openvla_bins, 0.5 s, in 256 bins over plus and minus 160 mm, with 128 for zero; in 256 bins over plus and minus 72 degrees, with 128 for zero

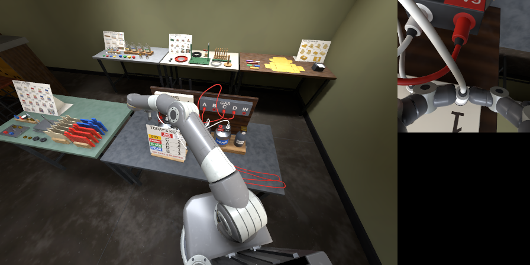R -313 -194 1033, 18 -7 98, -98 -2 18, 11, tips 0 -20 158, 30 95 176, 0 14 159, -30 94 176. Base. Camera 1729, 0 -64 -77

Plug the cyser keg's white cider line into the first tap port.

130 116 142 126 128 128 0 128 128 128 128 128 128 128 128 128 128 128 128 128 128 128
